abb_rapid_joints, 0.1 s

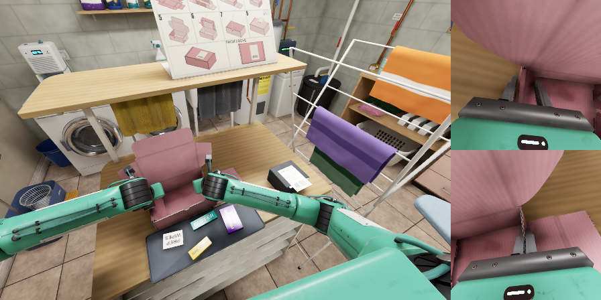R joints 37 26 -61 111 7 -79 59, 607 -65 38, 71 8 -70, 12 -99 1, 2. L joints 65 40 -89 116 33 -81 91, 578 145 48, 54 5 -84, 16 -99 5, 38. Torso joints 688. Base. Camera 135 -22 636, 71 -20 -67, -27 -96 0
T_ROB_R: MoveAbsJ [37.1,26.0,-61.5,110.5,6.5,-79.4,58.6], vmax, fine, tool0;
T_ROB_R: g_MoveTo 2.1;
T_ROB_L: MoveAbsJ [65.1,39.7,-88.9,115.8,33.1,-81.4,91.3], vmax, fine, tool0;
T_ROB_L: g_MoveTo 38.4;
Set_torso [688.4];
Set_base [0.0,0.0,0.0];

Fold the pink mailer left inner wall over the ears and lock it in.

T_ROB_R: MoveAbsJ [37.2,25.9,-61.6,110.3,6.0,-79.0,58.6], vmax, fine, tool0;
T_ROB_R: g_MoveTo 0.0;
T_ROB_L: MoveAbsJ [64.8,38.0,-90.1,114.2,31.4,-84.9,92.2], vmax, fine, tool0;
T_ROB_L: g_MoveTo 38.1;
Set_base [0.0,-0.1,0.0];
